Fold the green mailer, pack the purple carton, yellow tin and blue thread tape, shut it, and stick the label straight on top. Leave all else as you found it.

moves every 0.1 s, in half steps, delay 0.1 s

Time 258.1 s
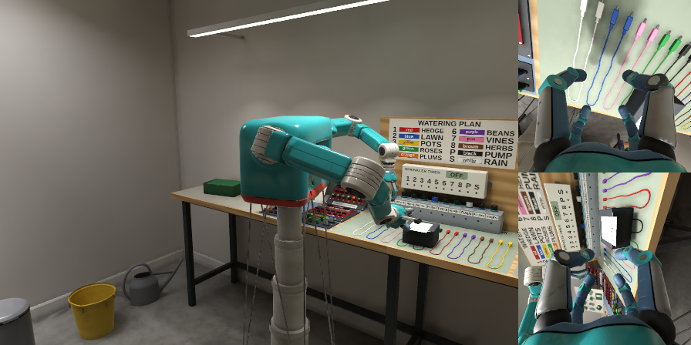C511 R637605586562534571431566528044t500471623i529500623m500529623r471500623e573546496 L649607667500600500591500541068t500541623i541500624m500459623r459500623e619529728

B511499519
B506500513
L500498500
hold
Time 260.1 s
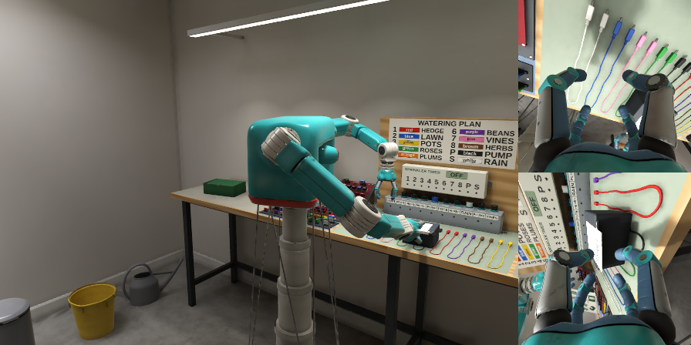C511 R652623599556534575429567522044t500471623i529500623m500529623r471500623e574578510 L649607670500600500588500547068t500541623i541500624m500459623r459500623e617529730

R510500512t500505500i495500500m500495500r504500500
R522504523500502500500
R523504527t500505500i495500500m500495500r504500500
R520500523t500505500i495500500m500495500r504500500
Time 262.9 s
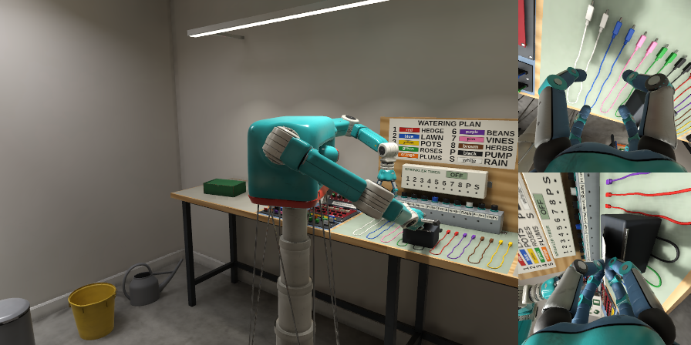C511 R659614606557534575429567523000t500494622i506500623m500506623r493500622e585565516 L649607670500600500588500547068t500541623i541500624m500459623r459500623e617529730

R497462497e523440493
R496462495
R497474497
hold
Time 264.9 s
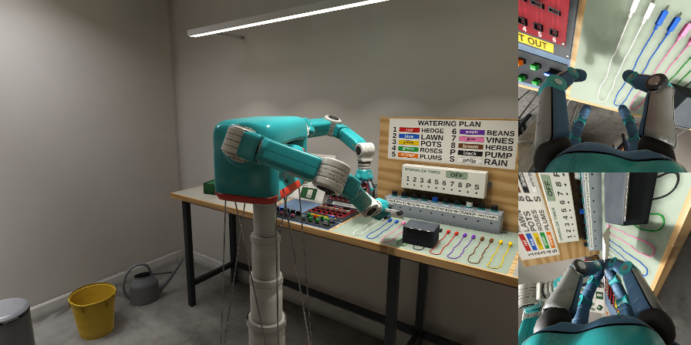C511 R626606612562534570431566529000t500494622i506500623m500506623r493500622e552550526 L622607676500600500592500539068t500541623i541500624m500459623r459500623e594529739

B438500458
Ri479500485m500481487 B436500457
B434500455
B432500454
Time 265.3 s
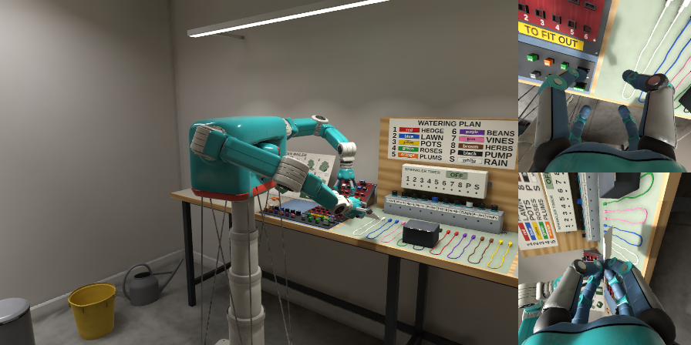C511 R602606617567534566433567533000t500494622i506500623m500506623r493500622e522550536 L602607682500600500594500533068t500541623i541500624m500459623r459500623e579529746

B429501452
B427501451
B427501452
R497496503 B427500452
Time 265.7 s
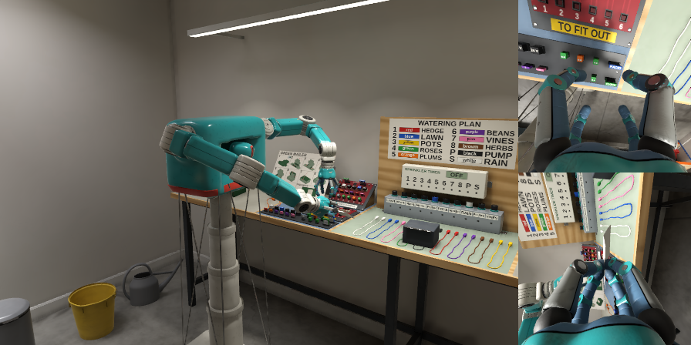C511 R574606623573534560436566539000t500494622i506500623m500506623r493500622e487550550 L581607688500600500597500524068t500541623i541500624m500459623r459500623e563529754

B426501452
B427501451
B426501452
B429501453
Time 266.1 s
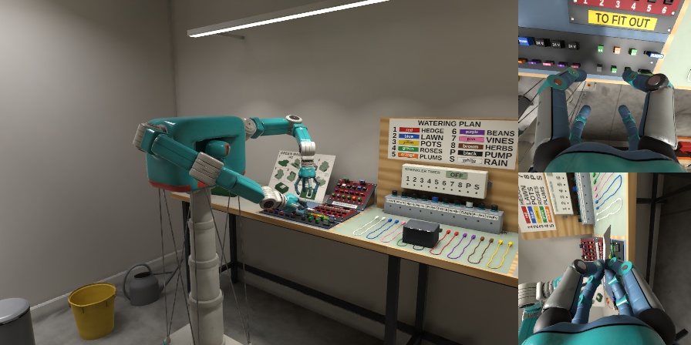C511 R546606633578534553440567545000t500494622i506500623m500506623r493500622e452550568 L558607696500600500599500515068t500541623i541500624m500459623r459500623e547529764

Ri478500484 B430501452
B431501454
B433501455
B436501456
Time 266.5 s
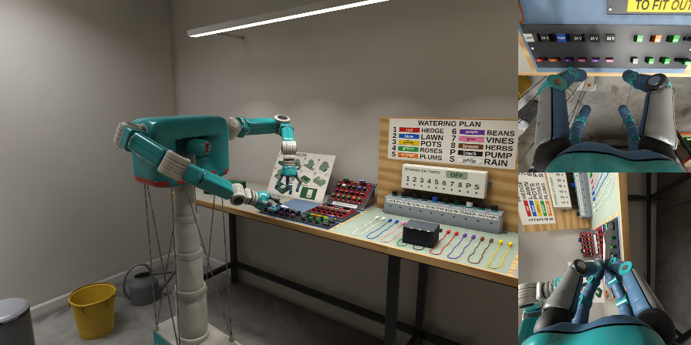C511 R520606644582534545445567550000t500494622i506500623m500506623r493500622e421550588 L538607707500600500600500507068t500541623i541500624m500459623r459500623e533529775

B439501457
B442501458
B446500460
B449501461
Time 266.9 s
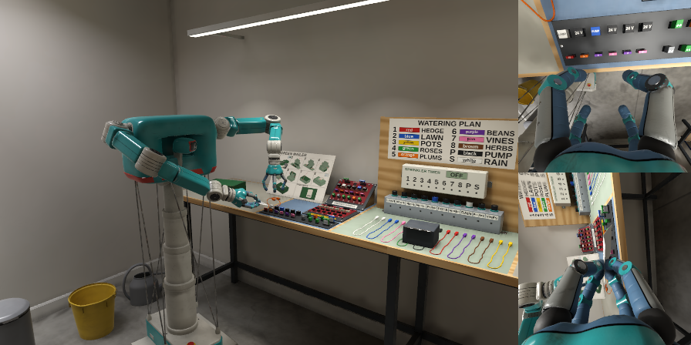C511 R498605657586534539449567554000t500494622i506500623m500506623r493500622e395550608 L521606718500600500600500499068t500541623i541500624m500459623r459500623e521529786

B453500462
B458500466
R501498502 B462500466
Ri477500483r514499491 B467500467
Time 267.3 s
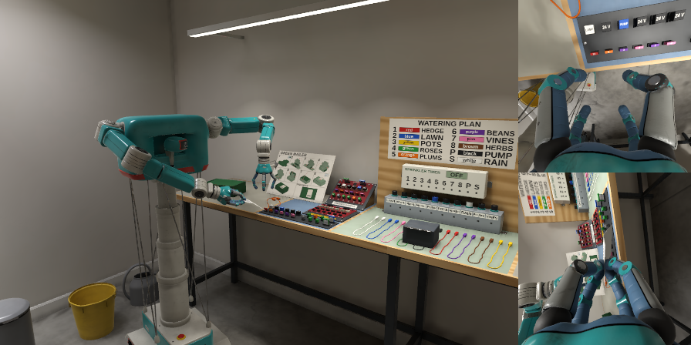C511 R482606667588534534452567557000t500494622i506500623m500506623r493500622e377550624 L508606727500600500600500493068t500541623i541500624m500459623r459500623e512529795

B472499470
B477499472
B482499474
B488498478
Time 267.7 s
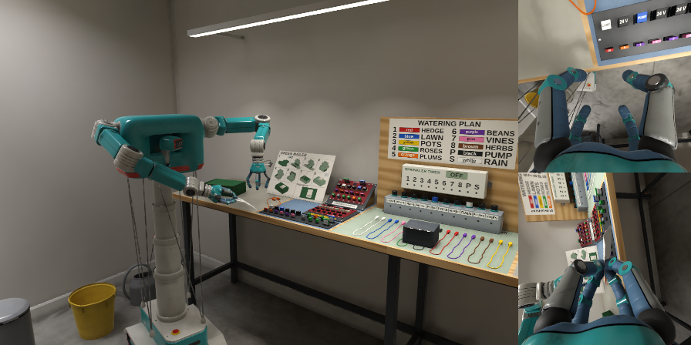C511 R473606674589534530454567559000t500494622i506500623m500506623r493500622e365550635 L501607732500600500599500489068t500541623i541500624m500459623r459500623e508529800

B493498484
R503498500r514499492 L501500502
B501497497
B502496506
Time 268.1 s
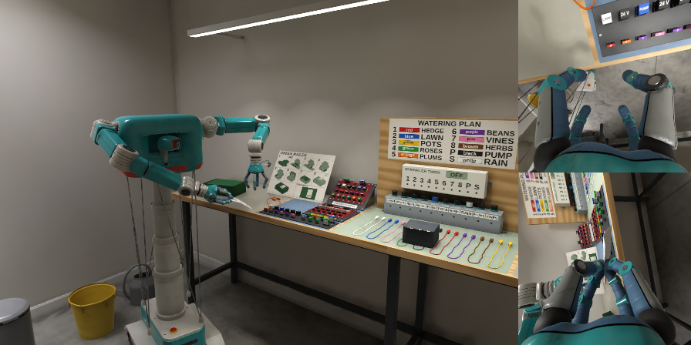C511 R469606673590534527456566561000t500494622i506500623m500506623r493500622e360550639 L499607731500600500599500486068t500541623i541500624m500459623r459500623e508529799

L498496501 B502496514
B502496523
B503497530
Ri476499482r513499492 L498498504 B504498533
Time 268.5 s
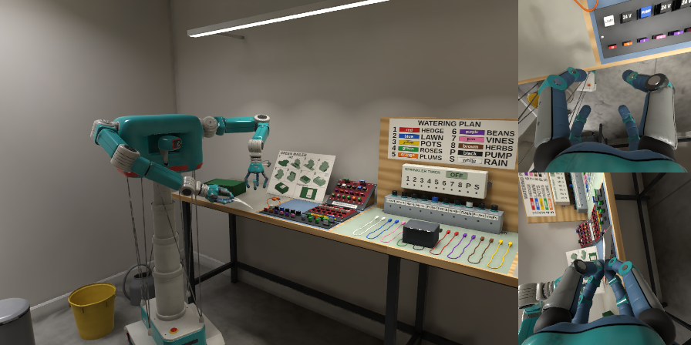C511 R471606675589534530455567559000t500494622i506500623m500506623r493500622e363550638 L499607734500600500599500488068t500541623i541500624m500459623r459500623e506529802

B504499537
R500500500 B504500541
L501498502 B504501545
R500498503 B504503549
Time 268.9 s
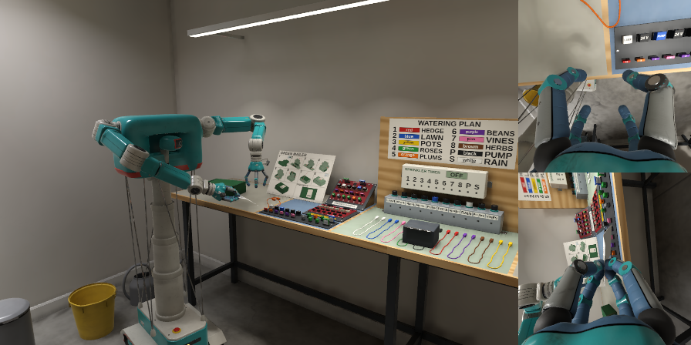C511 R477606685586534539449567554000t500494622i506500623m500506623r493500622e374550637 L499607746500600500600500499068t500541623i541500624m500459623r459500623e500529814

B505504552
B506506556
L500498500 B506507559
B506509561
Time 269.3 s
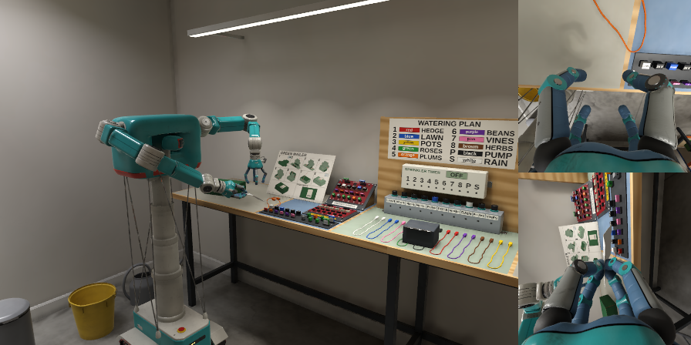C511 R485606701578534552441567545000t500494622i506500623m500506623r493500622e391550636 L498607764500600500599500515068t500541623i541500624m500459623r459500623e487529831

B506511561
B506514560
B506516562
Rt500509495i475499481r513499493 L498498501 B506518567
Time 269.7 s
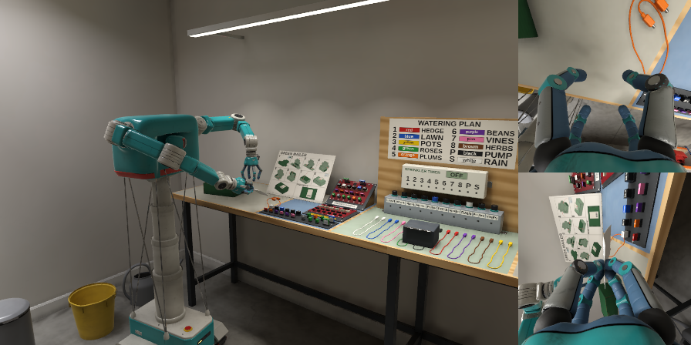C511 R492606722566534567433567532000t500494622i506500623m500506623r493500622e413550640 L491607787500600500594500535068t500541623i541500624m500459623r459500623e466529850

R500496503 B507521568
B508523569
B510526570
B511528567
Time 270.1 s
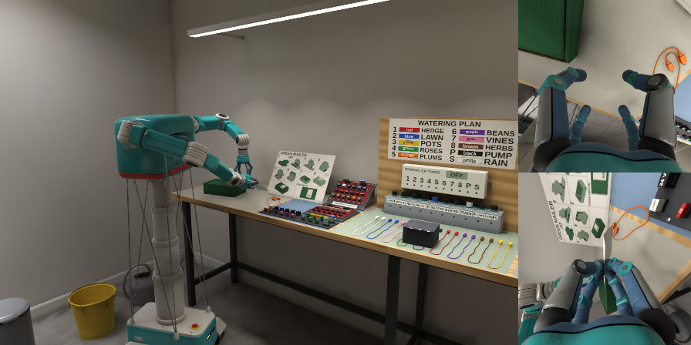C511 R494605748548534581427567515000t500493622i506500623m500506623r493500623e437550650 L477607811500600500583500556068t500541623i541500624m500459623r459500623e438529867

B512530564
L501498502 B512533564
B512535564
B511537564
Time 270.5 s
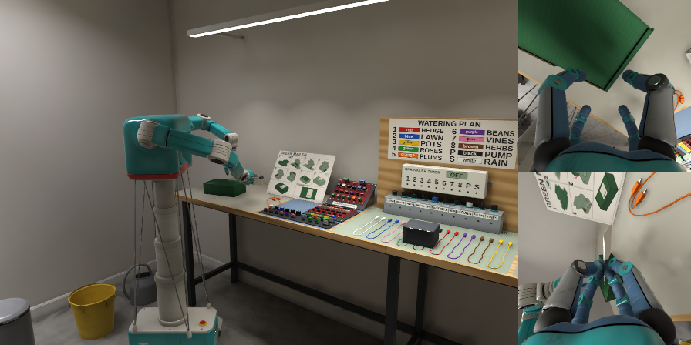C511 R490605776525534590426567496000t500493622i506500623m500506623r493500623e461550666 L458607832500600500565500576068t500541623i541500624m500459623r459500623e406528876

Ri475499481r513499493 B511539563
Ri475499481r513499493 B511542562
Ri475499480r513499492 B510544562
Ri475499480r513499492 B509546561
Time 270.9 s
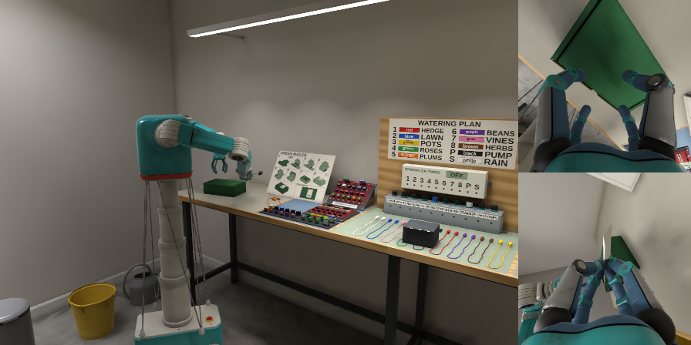C511 R481605801502534594429567477000t500493622i506500623m500506623r493500623e481550687 L436606848500600500544500590068t500541623i541500624m500459623r459500623e374528876

Ri475499480r513499492 B509549560
R500498500i475499480r512499492 B509551556
R501500502i475499480r512499493 B508553557
Ri475499480r512499493 B508555555
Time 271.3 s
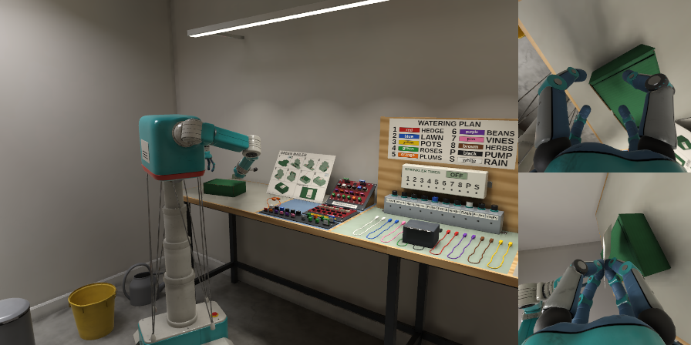C511 R467606822479534592437567461000t500493622i505500623m500506623r493500622e495550712 L412607857500600500521500598068t500541623i541500624m500459623r459500623e345528870

Ri475499480r513499493 B507558550
Ri474499480r512499493 B506560547
Ri474499480r512499493 B505562545
Ri474499480r512499493 B505564542
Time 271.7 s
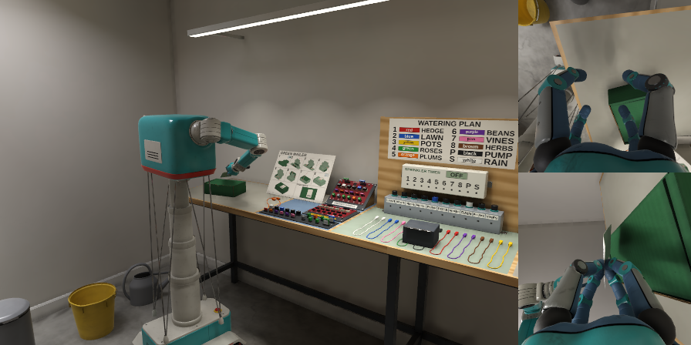C511 R451606839460534585447567448000t500493622i505500623m500506623r493500623e502550737 L390607860500600500499500600068t500541623i541500624m500459623r459500623e322528858

Ri474499480r512498493 B504566538
Ri475499480r512498493 L501498502 B503568535
Ri475499480r512498493 B503570531
Ri474499480r512498493 B503572525
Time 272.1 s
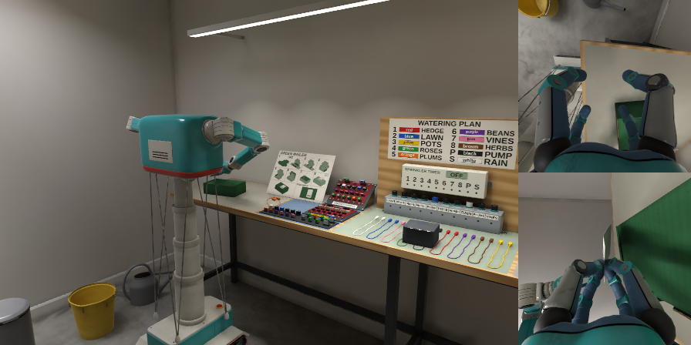C511 R436606850445534576457567439000t500493622i505500623m500506623r493500622e504550759 L371607859500600500481500598068t500541623i541500624m500459623r459500623e305529845

Ri474499480r512498493 B502574521
Ri474499480r512498493 B503575517
Ri474499480r512498493 B504577515
Ri474499480r512498493 B505578518
